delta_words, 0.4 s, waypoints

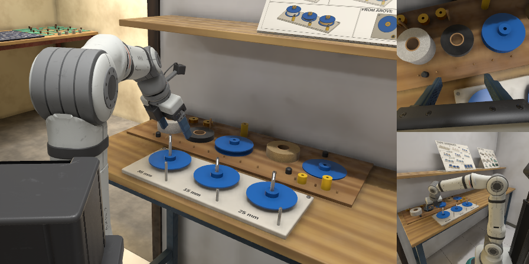R -52 375 927, 32 87 38, 75 2 -66, 81. Base. Camera 438, 1 38 92, 100 -3 0

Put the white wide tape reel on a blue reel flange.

R left 21 down 1 away 146 tipright 1 open 23 B500500500
